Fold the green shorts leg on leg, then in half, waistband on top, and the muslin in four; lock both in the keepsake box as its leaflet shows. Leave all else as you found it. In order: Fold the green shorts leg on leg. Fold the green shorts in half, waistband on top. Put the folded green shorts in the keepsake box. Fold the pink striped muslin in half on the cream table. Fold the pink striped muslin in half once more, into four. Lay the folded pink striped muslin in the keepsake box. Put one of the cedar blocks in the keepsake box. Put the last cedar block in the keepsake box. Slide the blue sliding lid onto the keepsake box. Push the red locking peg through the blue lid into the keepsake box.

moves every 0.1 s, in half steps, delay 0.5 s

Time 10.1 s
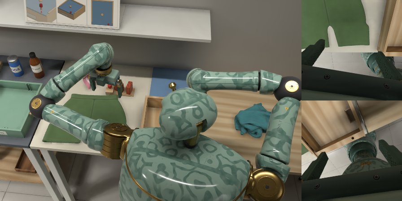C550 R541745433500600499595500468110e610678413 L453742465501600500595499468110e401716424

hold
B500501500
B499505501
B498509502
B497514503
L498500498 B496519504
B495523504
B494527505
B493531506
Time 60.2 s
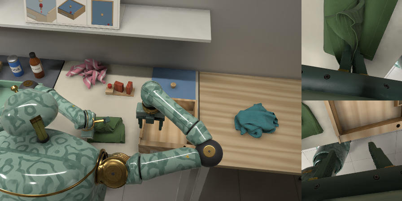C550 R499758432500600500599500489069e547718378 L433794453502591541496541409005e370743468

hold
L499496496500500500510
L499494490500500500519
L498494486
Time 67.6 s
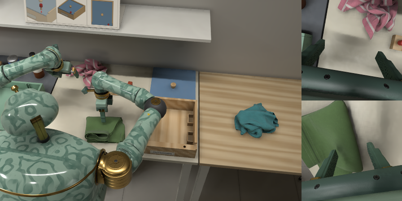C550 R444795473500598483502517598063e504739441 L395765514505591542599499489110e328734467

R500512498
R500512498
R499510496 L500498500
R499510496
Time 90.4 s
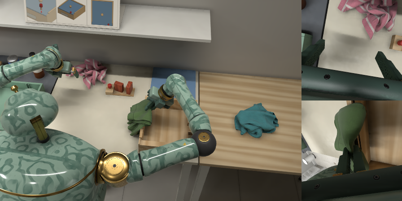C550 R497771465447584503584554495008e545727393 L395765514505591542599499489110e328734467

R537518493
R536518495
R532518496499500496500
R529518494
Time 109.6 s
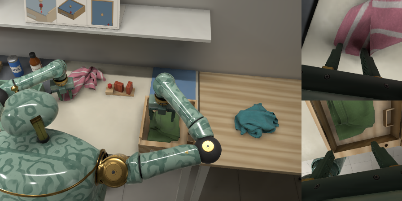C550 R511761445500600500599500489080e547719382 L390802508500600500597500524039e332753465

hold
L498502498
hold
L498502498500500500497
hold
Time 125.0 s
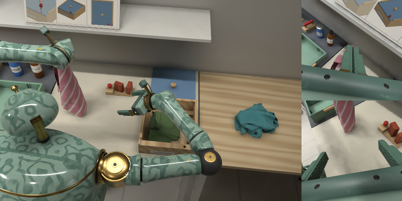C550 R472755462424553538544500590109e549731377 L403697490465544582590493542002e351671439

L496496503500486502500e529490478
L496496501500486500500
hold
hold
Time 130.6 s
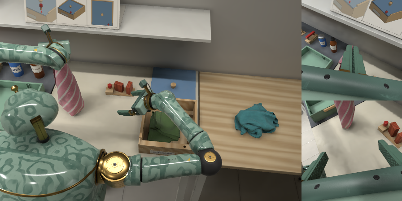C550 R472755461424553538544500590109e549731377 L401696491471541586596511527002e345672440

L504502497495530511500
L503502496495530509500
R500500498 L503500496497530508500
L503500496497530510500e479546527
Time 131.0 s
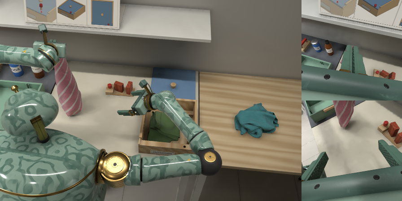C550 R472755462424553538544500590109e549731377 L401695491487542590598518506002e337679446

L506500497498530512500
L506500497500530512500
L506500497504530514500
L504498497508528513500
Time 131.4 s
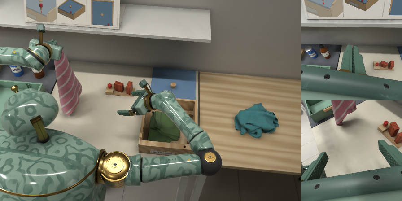C550 R472755462424553538544500590109e549731377 L402696490503545589595525484002e331686451

L504498497508528515500
L506498497508528515500
L508500497508528513500
L507500495508528513500
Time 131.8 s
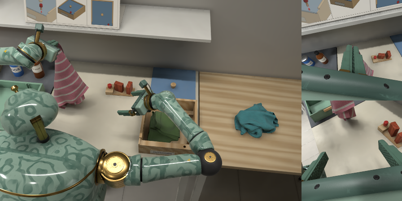C550 R472755461424553538544500590109e549731377 L403696489519547586587533463002e327695456

L505500495506528513500
L506498497506526513500
L506498497506526513500
L507500495508526513500
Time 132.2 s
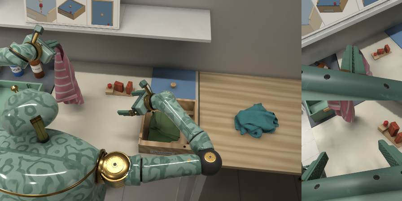C550 R472755461424553538544500590109e549731377 L404696489532545584574544448002e324702459

L505500495508526513500
L505500495506524511500
L507500495506524511500
L507500495506522511500e507522509
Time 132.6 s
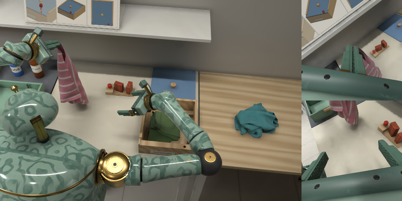C550 R472755461424553538544500590109e549731377 L406696488544544578558553438002e322709461

L507500495506522511500
L506500497506522511500
L505500495505520509500
L505500495505518509500
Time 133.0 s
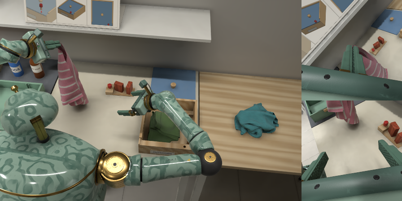C550 R472755461424553538544500590109e549731377 L407696488554545571540561431002e322714462

L505500495505518509500
L505500495505518509500
L504498497505516507500
L504498497503510504500
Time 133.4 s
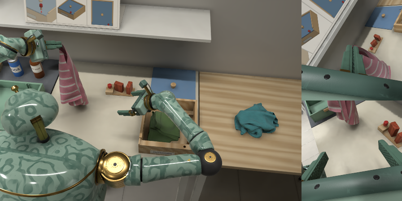C550 R472755461424553538544500590109e549731377 L409696487561547563523566429002e323718463

L502500498500504502500
hold
hold
hold
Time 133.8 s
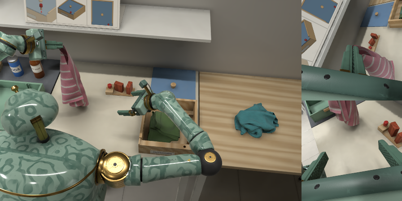C550 R472755461424553538544500590109e549731377 L410696486566549557509570429002e324720464

hold
hold
hold
hold
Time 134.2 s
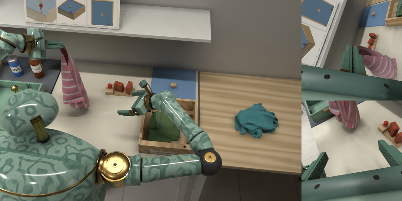C550 R472755461424553538544500590109e549731377 L410696486567550554504571430002e324720464

hold
hold
hold
hold
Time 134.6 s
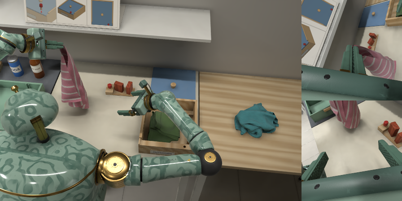C550 R472755461424553538544500590109e549731377 L410696486567550554504571430002e324720464

hold
hold
hold
hold
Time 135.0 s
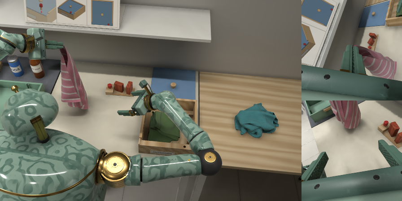C550 R472755461424553538544500590109e549731377 L410696486567550554504571430002e324720464

hold
hold
hold
hold
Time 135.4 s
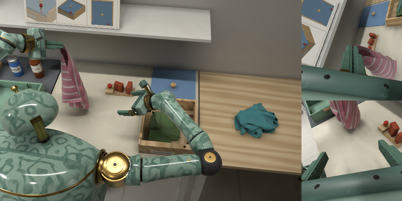C550 R472755461424553538544500590109e549731377 L410696486567550554504571430002e324720464

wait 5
R489504511500492502494
R477508525500484502486
R468512534500478502500
R467514537500476502490e485496573
R465516539501476504500e480498577
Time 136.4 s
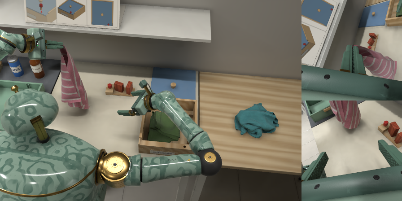C550 R472755461424553538544500590109e549731377 L410696486567550554504571430002e324720464

R463514543503474504490e473510584
R463516543503472504500e469528583
R463516543501472504492e462540582
R465516541500476502500e458540576
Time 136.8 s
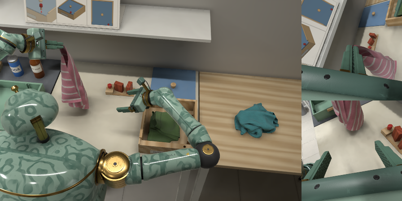C550 R468757466420552530535500594095e547731386 L410696486567550554504571430002e324720464

R467514539500478502493e455536569
R470512534503478504500e454532563
R474512530503482504500e458528552
R484506518500490502500e474518530
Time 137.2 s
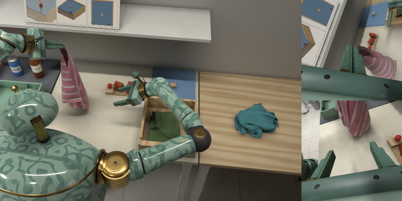C550 R460760475414549514516500599075e542733403 L410696486567550554504571430002e324720464

hold
hold
hold
hold
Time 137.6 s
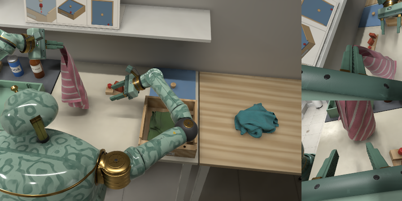C550 R453763483412547498498500600060e532741418 L410696486567550554504571430002e324720464

hold
hold
hold
hold
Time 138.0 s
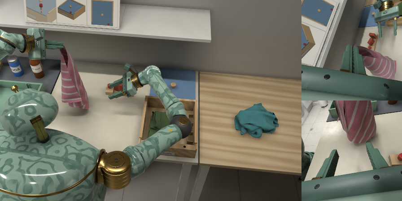C550 R451764486412546494493500600060e529743422 L410696486567550554504571430002e324720464

R482494488500496500495e496508503
R463490477500494498488e493516505
R450488470500492498500e487522510
R445484469500492500492e483524512
R443484465500490500500
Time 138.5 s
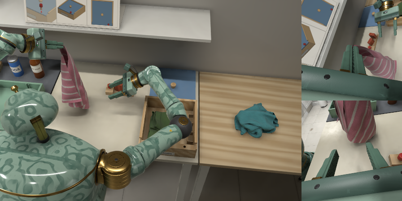C550 R451764486412546494494500600060e529743422 L410696486567550554504571430002e324720464

R441484465500490500495
R447484469500492500500
R456488474500492500500
R476492483
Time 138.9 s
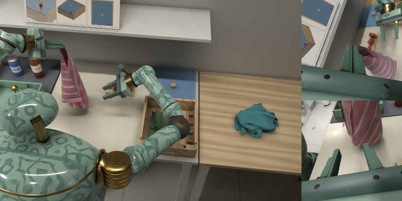C550 R443762481412547490489500599040e527746423 L410696486567550554504571430002e324720464

hold
R500498498
hold
hold
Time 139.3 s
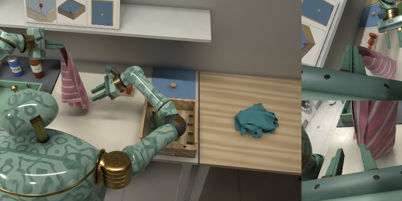C550 R432759474413547485483500599035e524748426 L410696486567550554504571430002e324720464

R500502498500502502500
R497504496500506502500
R495504495500508500500
R493504495502508500500
R492506497502510500500
R490508497500510500500
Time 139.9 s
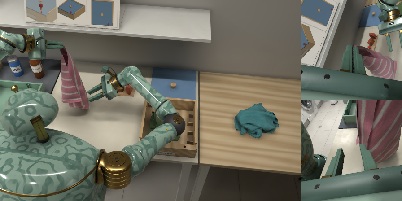C550 R430758473413547484481500598035e523748427 L410696486567550554504571430002e324720464

R486508498500510500500
R484508500500510500500
R482510502500510500500
R482510502500510500500
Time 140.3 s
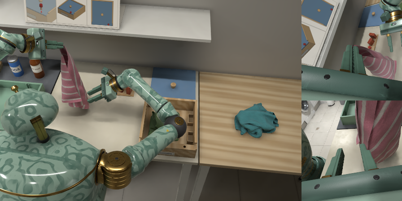C550 R429760472412546488486500599035e524749426 L410696486567550554504571430002e324720464

R478510501500508500500
R474510501
R472510504
R472508504
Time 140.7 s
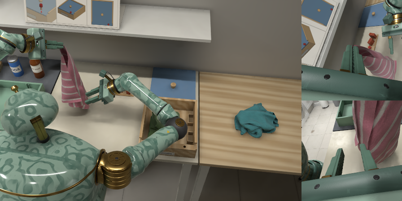C550 R426761472412547495494500600035e525750425 L410696486567550554504571430002e324720464

R476504505
R479502507
R481500511
R483500510
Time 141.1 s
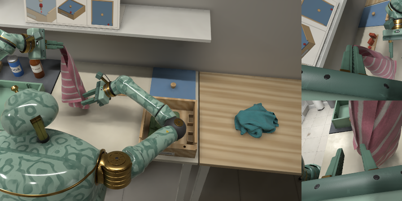C550 R421764473411547499499500600035e524751426 L410696486567550554504571430002e324720464

R489500506
hold
hold
hold
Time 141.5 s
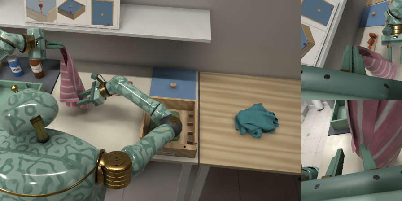C550 R416765474411547499499500600035e520752429 L410696486567550554504571430002e324720464

hold
hold
hold
hold
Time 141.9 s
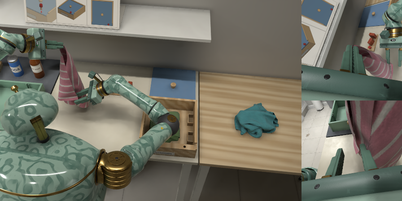C550 R414766476411547499499500600035e518752431 L410696486567550554504571430002e324720464

hold
hold
hold
hold
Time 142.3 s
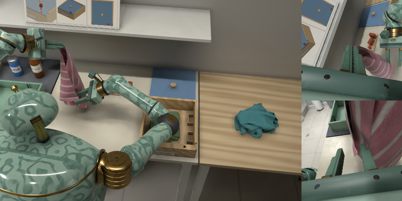C550 R414766476411547499499500600035e518752431 L410696486567550554504571430002e324720464

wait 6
R513496494
R529492490
R537492487e527490478
R539494487
R536496485
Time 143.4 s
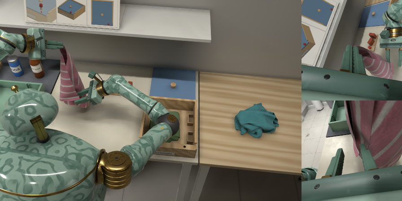C550 R414766476411547499499500600035e518752431 L410696486567550554504571430002e324720464

R530498486500498502500
R526500484499496506500
R522504485499494510500
R520508485500492512500
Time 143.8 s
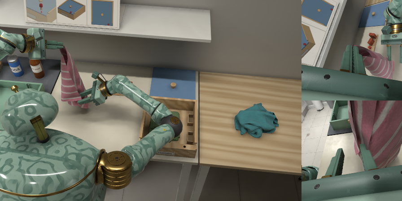C550 R419765474411547499499500600035e521751428 L410696486567550554504571430002e324720464

R516514486500492512500
R512518486500492512500
R511520489500492512500
R507520489499492510500
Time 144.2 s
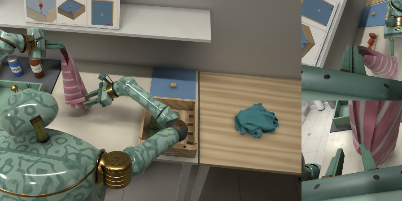C550 R425764471411545498498500600035e526752423 L410696486567550554504571430002e324720464

R503518492499494508500
R499510494
hold
R500500498500500502500
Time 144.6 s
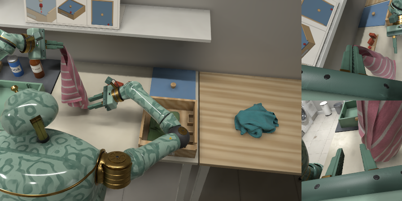C550 R429767469407537493493500600035e528757419 L410696486567550554504571430002e324720464

hold
R500500500500500500500
hold
hold
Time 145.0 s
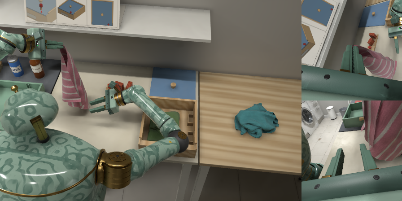C550 R430771467406531489489500599035e527762417 L410696486567550554504571430002e324720464

R500498498
hold
hold
hold
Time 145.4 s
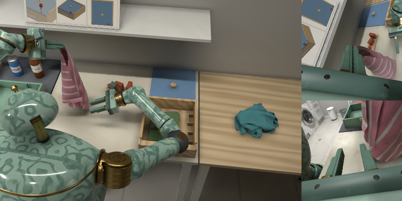C550 R430771467405530489489500599035e527762417 L410696486567550554504571430002e324720464

hold
hold
hold
hold
